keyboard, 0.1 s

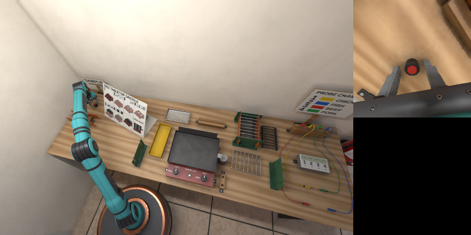R -800 1084 819, 0 100 0, -69 0 -73, 48. Base. Camera 1957, -6 86 52, 100 7 0

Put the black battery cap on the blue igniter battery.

-
